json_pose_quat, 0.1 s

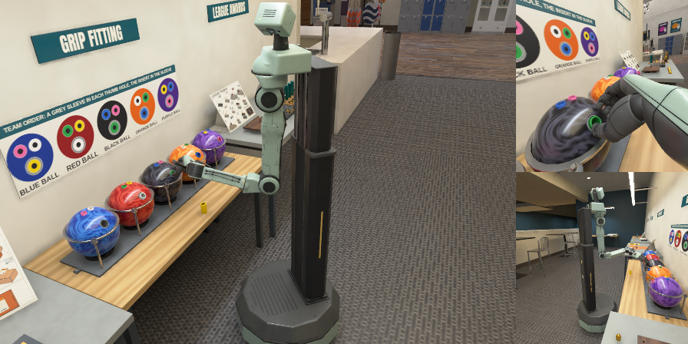R 486 -354 195, 56 -53 -63, -48 -83 28, 31, tips 19 31 149, 31 81 150, 8 81 150, -13 48 78. Base. Camera 552 1426 1100, -24 -85 -48, -96 29 -4
{"arm": {"position": [0.486, -0.354, 0.195], "rotation": [0.229, 0.885, -0.178, 0.363], "gripper": 0.031, "thumb": [0.019, 0.031, 0.149], "index": [0.031, 0.081, 0.150], "middle": [0.008, 0.081, 0.150], "ring": [-0.013, 0.048, 0.078]}, "base": [0.000, 0.000, 0.000]}

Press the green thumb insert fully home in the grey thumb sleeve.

{"arm": {"position": [0.487, -0.356, 0.194], "thumb": [0.020, 0.031, 0.149], "index": [0.031, 0.081, 0.149], "ring": [-0.013, 0.048, 0.080]}}
